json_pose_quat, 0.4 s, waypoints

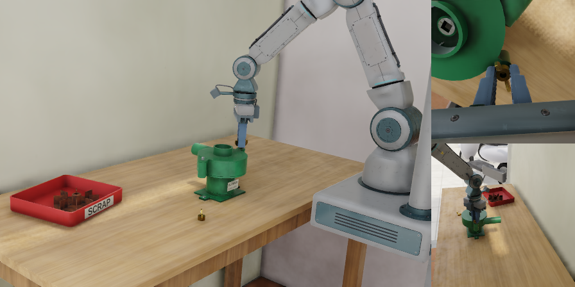R 483 107 140, 0 0 -100, 68 -73 0, 17. Base. Camera -473 1437 574, 60 -76 -26, -77 -63 6
{"arm": {"position": [0.483, 0.107, 0.140], "rotation": [0.000, 0.931, 0.366, 0.000], "gripper": 0.017}, "base": [0.000, 0.000, 0.000]}

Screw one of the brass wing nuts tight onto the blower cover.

{"arm": {"position": [0.483, 0.107, 0.144], "rotation": [0.000, 0.932, 0.364, 0.000], "gripper": 0.044}}
